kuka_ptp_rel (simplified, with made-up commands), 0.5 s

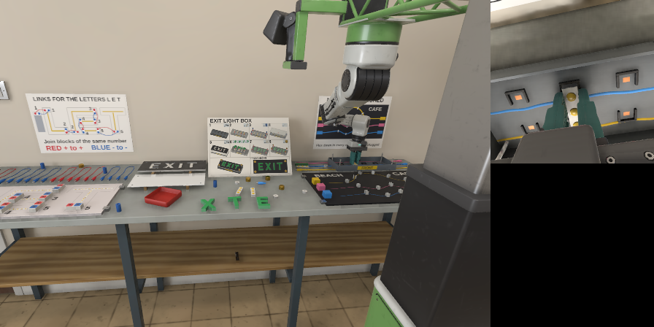R joints 5 64 80 42 -65 -78 -47, 851 -324 24, 0 0 -100, -1 -100 0, 17. Torso joints 549. Base. Camera -453 454 537, 93 -12 -36, -12 -99 2

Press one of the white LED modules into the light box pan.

PTP_REL {A1 0.23, A2 0.10, A3 -0.18, A4 -0.50, A5 -0.22, A6 -0.28, A7 0.35}
GRIP(29.7)
